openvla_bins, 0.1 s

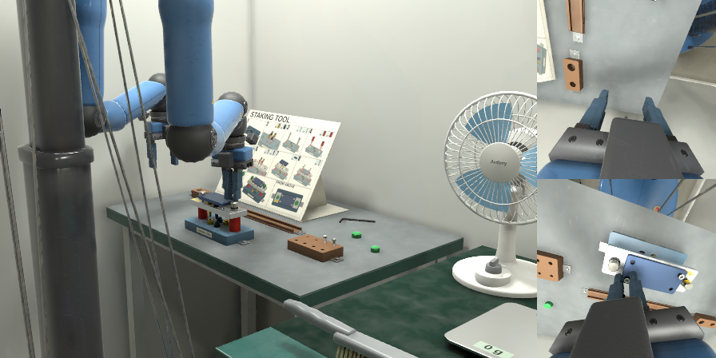R -91 39 1597, 0 97 22, -92 -9 39, 14. L -309 -49 1849, 1 97 22, -77 15 -62, 63. Base. Camera 511, 0 -97 -23

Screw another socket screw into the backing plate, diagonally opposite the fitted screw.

128 128 128 128 128 128 0 128 128 128 128 128 128 171 128 128 128
